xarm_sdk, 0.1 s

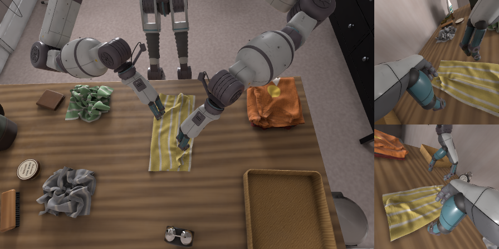R 577 9 899, -2 2 -100, 80 60 -1, 76, tips 21 10 153, 30 106 155, 6 106 154. L 709 174 899, -3 -3 -100, -70 71 0, 75, tips 21 -10 153, 30 -106 155, 6 -106 154. Base. Camera 1000 196 1641, -41 -6 -91, -1 100 -6
right.set_servo_cartesian([577.0, 9.2, 898.7, -179.6, -1.6, 126.8])
right.set_gripper_position(543)
right.move_thumb(20.9, 9.7, 153.2)
right.move_index(29.6, 106.0, 154.6)
right.move_middle(5.7, 106.4, 154.2)
left.set_servo_cartesian([708.9, 173.7, 898.8, -179.9, -2.1, -135.5])
left.set_gripper_position(539)
left.move_thumb(21.1, -10.0, 153.1)
left.move_index(30.0, -105.7, 154.8)
left.move_middle(5.8, -105.9, 154.1)
base.move(0.0, 0.0, 0.0)

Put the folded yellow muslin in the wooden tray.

right.set_servo_cartesian([593.3, 10.2, 883.4, -180.0, -2.5, 122.8])
right.set_gripper_position(544)
right.move_thumb(21.0, 9.3, 153.2)
right.move_index(29.6, 106.2, 154.6)
right.move_middle(5.8, 106.6, 154.2)
left.set_servo_cartesian([693.7, 163.5, 883.7, -180.1, -2.8, -129.1])
left.set_gripper_position(543)
left.move_thumb(21.2, -9.9, 153.0)
left.move_index(30.0, -105.3, 154.8)
left.move_middle(5.8, -105.5, 154.1)
